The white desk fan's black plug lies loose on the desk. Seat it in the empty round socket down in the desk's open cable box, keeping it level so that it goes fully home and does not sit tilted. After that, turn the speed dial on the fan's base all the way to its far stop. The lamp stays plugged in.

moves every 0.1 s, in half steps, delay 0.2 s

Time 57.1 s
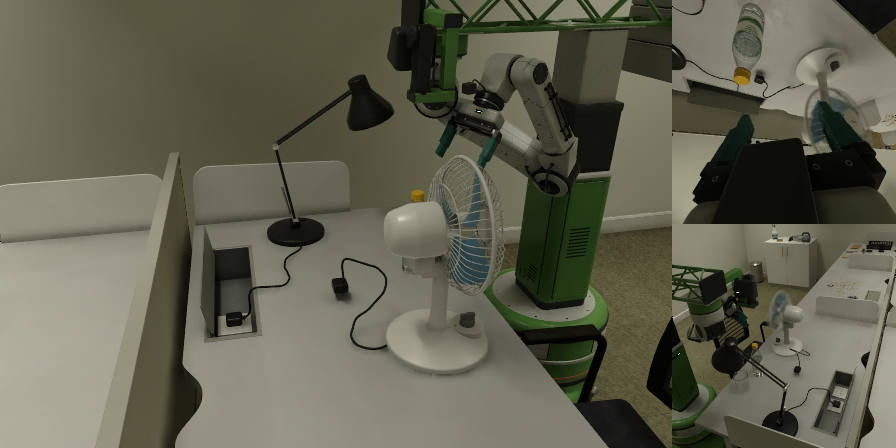C525 R567606555453580463574512433094e639627591

hold
R502496500
R500488500e500488500
R500476500e498476500
R500464500e498466500
R500456500e502454499
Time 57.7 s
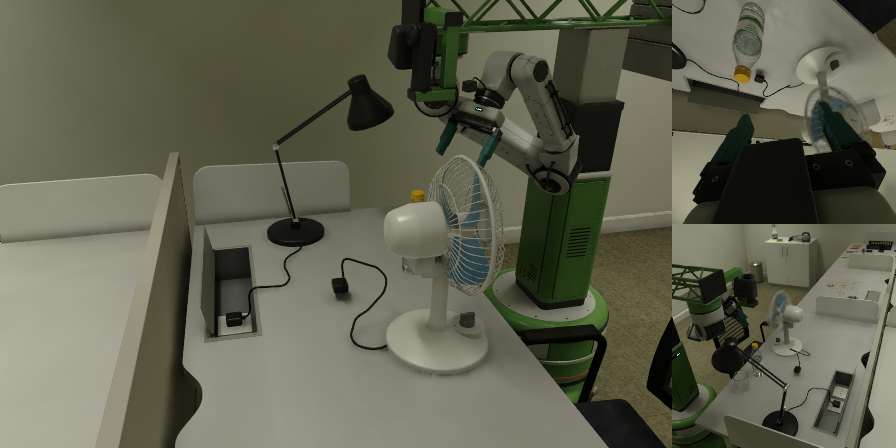C525 R567604555453580463574512433094e640625591

R500450500e505446495
R500450500e505448495
R500456500e500456498
R500462500e498464501
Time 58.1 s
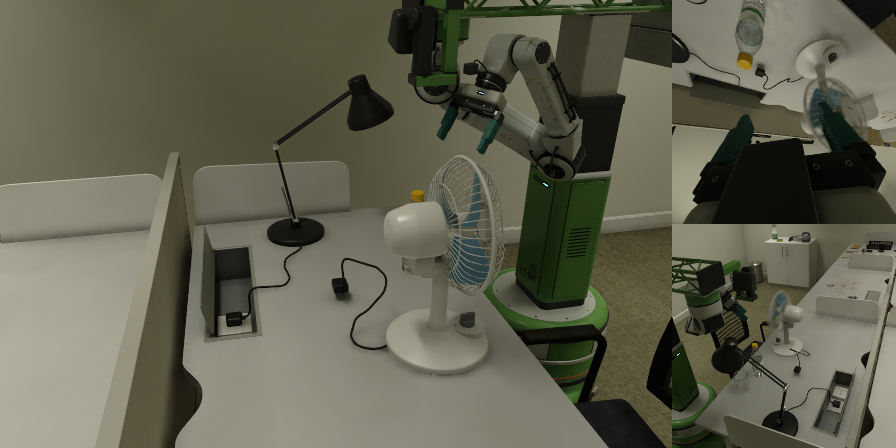C525 R567594555453580463574512433094e640616590

R500462500e498462501
R500458502e500458500
R500456502e500456498
R500460500e498462500
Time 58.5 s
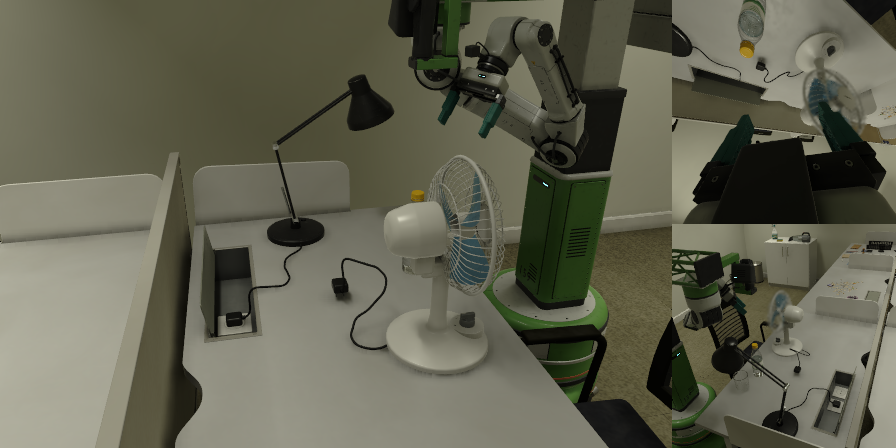C525 R567585555453580463574512433094e640606590

R500462500e498462501
R500460500e500460502
R500456500e500456500
R500456500e500458500
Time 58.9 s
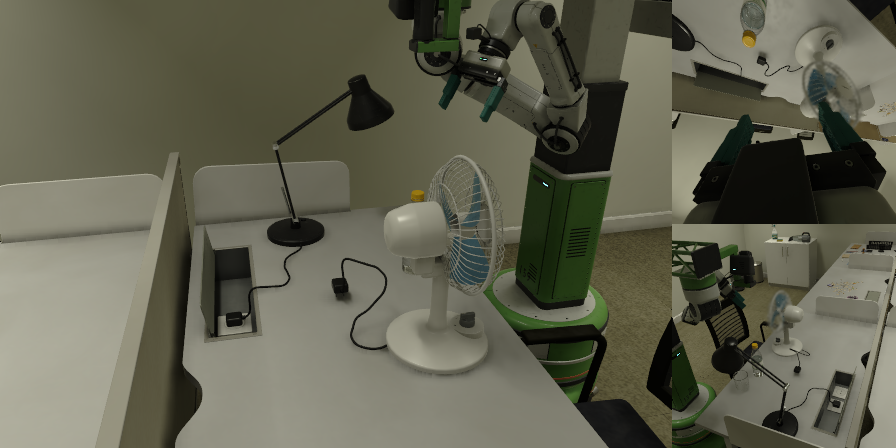C525 R567576555453580463574512433094e640598590

R500458500e500458500
R500460500e500462500
R500462500e498462501
R500468500e495470505
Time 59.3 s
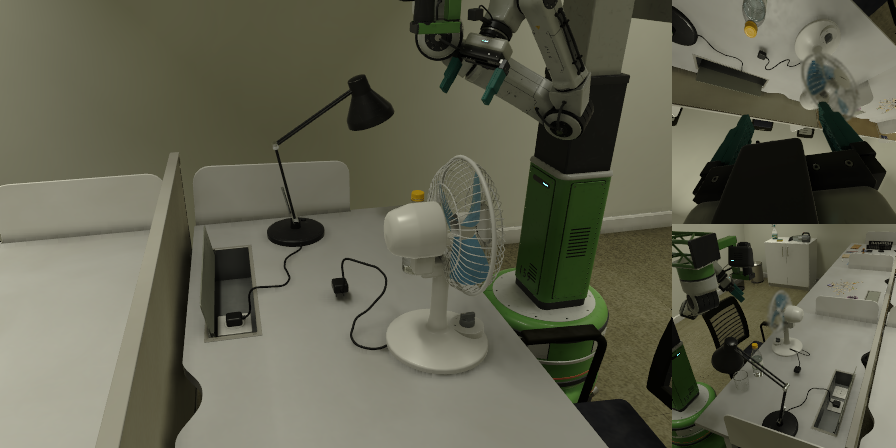C525 R567567555453580463574512433094e640588590

R500478500e492482508
hold
hold
hold
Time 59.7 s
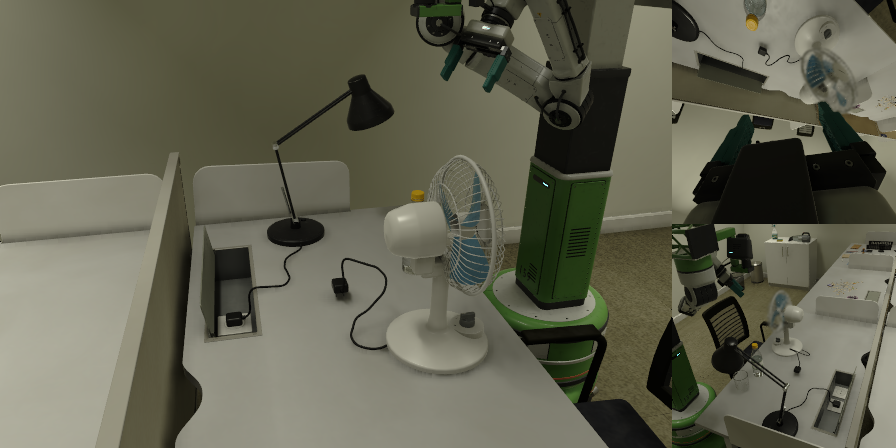C525 R567561555453580463574512433094e639582591

hold
hold
R486496497512496509472
R471494493524490521500
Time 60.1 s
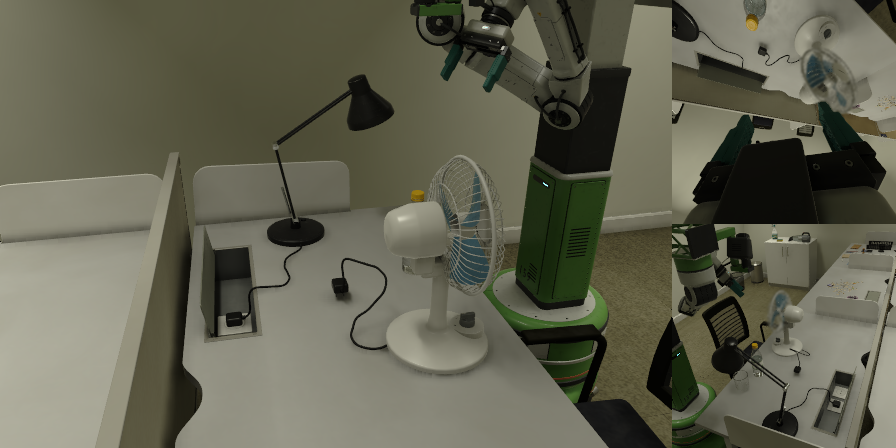C525 R567561555453580463574512433094e639582591

R458494487536482528500
R453494484546476530500e487498464
R449498483551472528500e489496464
R451504483554468524500e486500467
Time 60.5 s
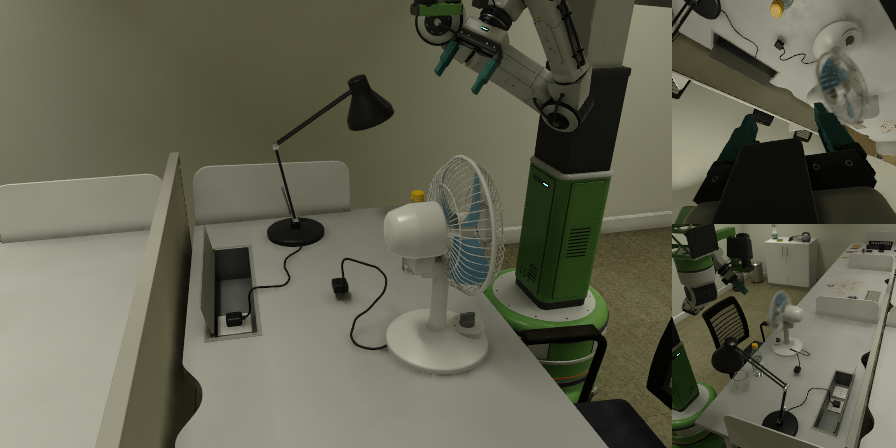C525 R561560553444579474576537446078e637582586

R453508484553464518500e486500467
R455512484554462514500e483496469
R455516484554462508500e487494470
R456520485553460503500e487492470
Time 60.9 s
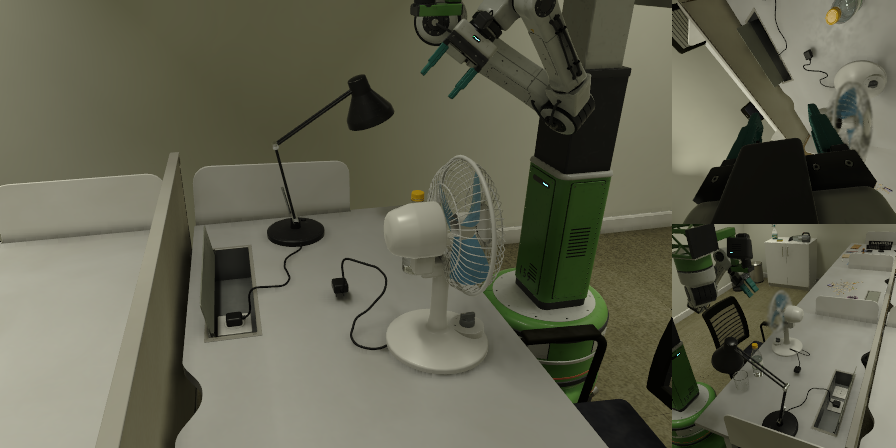C525 R550561549435576490576563486066e635582578

R460522488550456498500e489490470
R459526490549456496500e489490470
R461530492547454494500
R463532492546454491500
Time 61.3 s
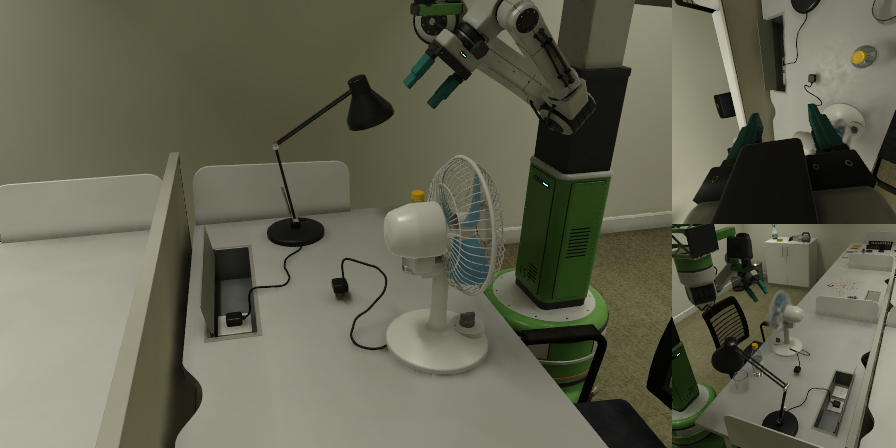C525 R541566546436576500572560534066e632580572

R465534493545452487500
R464538495545450487500
R464540497543450486500e485490471
R464542497539450483500
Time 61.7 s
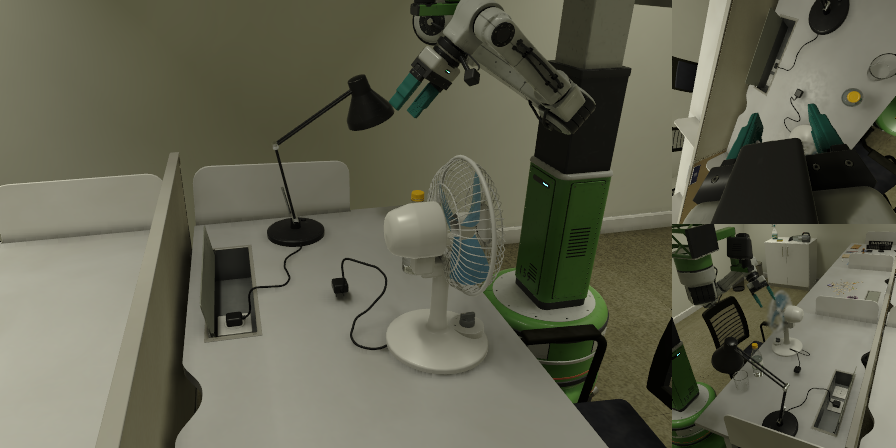C525 R532574544441580505556536575066e628578565

R466546497538448481500
R465548499536446482500
R465552501534444482500
R465556499532444481500
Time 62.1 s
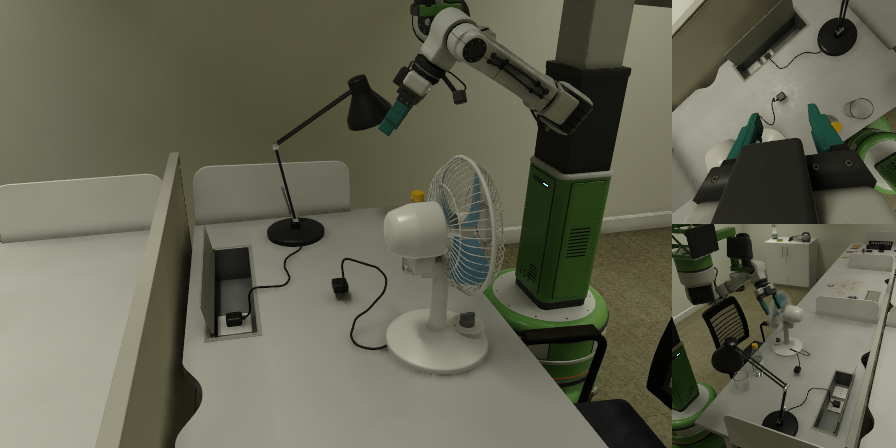C525 R525584543448585509524505597066e624576558

R467560500528444480500
R469564500526442480500e466512479
R468568502522440479500
R469572500520438480500
